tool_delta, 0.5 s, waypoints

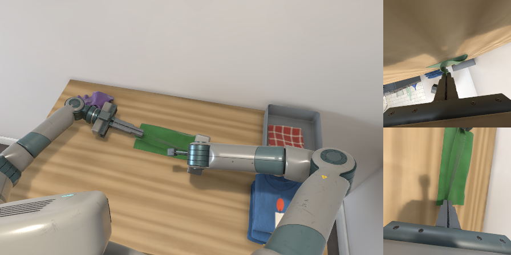R 45 930 542, 1 86 52, 24 -51 83, 2. L -176 913 623, 94 25 -24, 28 -16 94, 2. Base. Camera 961, 2 81 58, 100 -2 0

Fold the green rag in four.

R499490501499500501498 L505491501500501501501 B500500500
